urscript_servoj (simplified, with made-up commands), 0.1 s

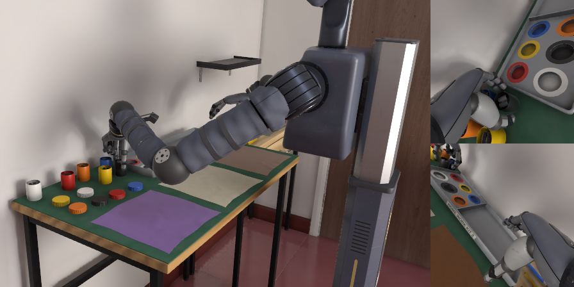R joints 70 84 -88 124 -133 27 -142, 496 -283 122, 27 12 -96, 87 41 29, 96, tips 15 -12 123, 21 106 124, 4 106 125, -13 107 122, -28 104 102. L joints 48 27 -40 78 51 -67 -7, 652 153 44, 0 0 -100, -81 58 0, 53, tips 15 -13 125, 24 -81 125, 6 -81 126, -10 -40 66, -22 -39 59. Torso joints 651. Base. Camera -226 1129 541, 45 -84 -31, -87 -49 5
right: servoj([1.2261, 1.4581, -1.5349, 2.1705, -2.3204, 0.4791, -2.4738])
right: rq_move(0)
right: set_thumb([0.015, -0.012, 0.123])
right: set_index([0.021, 0.106, 0.124])
right: set_middle([0.004, 0.106, 0.125])
right: set_ring([-0.013, 0.107, 0.122])
right: set_little([-0.028, 0.104, 0.102])
left: servoj([0.8317, 0.4633, -0.7023, 1.3562, 0.8967, -1.1661, -0.1255])
left: rq_move(113)
left: set_thumb([0.015, -0.013, 0.125])
left: set_index([0.024, -0.081, 0.125])
left: set_middle([0.006, -0.081, 0.126])
left: set_ring([-0.010, -0.040, 0.066])
left: set_little([-0.022, -0.039, 0.059])
set_torso([0.651])
set_base([0.000, 0.000, 0.0000])

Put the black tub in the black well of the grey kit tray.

left: rq_move(138)
left: set_thumb([0.015, -0.018, 0.125])
left: set_index([0.024, -0.076, 0.125])
left: set_middle([0.006, -0.076, 0.126])
left: set_little([-0.021, -0.039, 0.059])
set_base([0.000, 0.000, -0.0002])
